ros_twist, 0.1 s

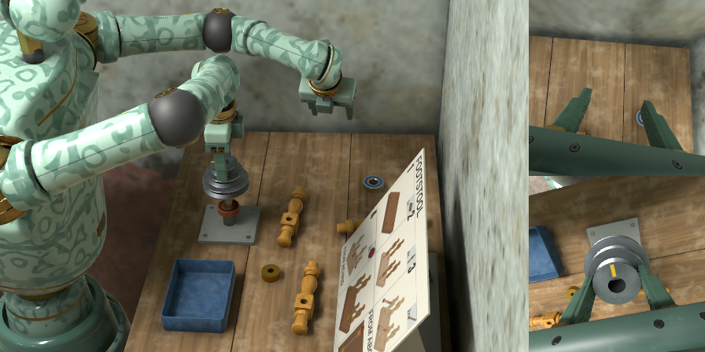R 401 102 925, -1 0 -100, 0 100 0, 56. L 617 283 938, 8 49 -87, 98 -19 -1, 66. Base. Camera 659 -1313 1992, -10 79 -61, 100 8 -5

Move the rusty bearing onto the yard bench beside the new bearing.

right_twist: {linear: {x: 0.004, y: 0.001, z: 0.119}, angular: {x: 0.00, y: 0.00, z: 0.00}}
right_gripper: {position: 0.042}
left_twist: {linear: {x: 0.000, y: 0.000, z: 0.000}, angular: {x: 0.00, y: 0.00, z: 0.00}}
left_gripper: {position: 0.066}
cmd_vel: {linear: {x: 0.000, y: 0.000}, angular: {z: 0.00}}
